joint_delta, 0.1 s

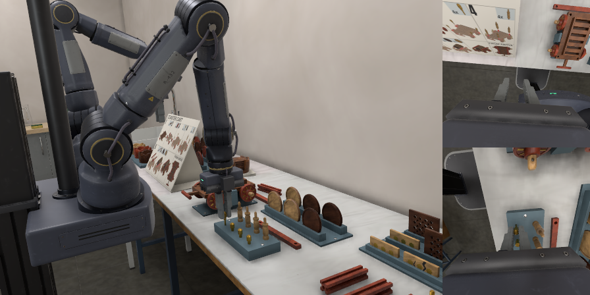R joints 9 38 12 128 -64 31 -29, 346 -185 62, 0 0 -100, 100 0 0, 10. L joints 68 -12 62 119 -11 65 -2, 319 262 293, 0 0 -100, -1 -100 0, 30. Torso joints 563. Base. Camera -44 -1048 440, 41 89 -20, 90 -43 -8

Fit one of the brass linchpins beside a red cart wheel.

R511445555496587558437490 B500500500
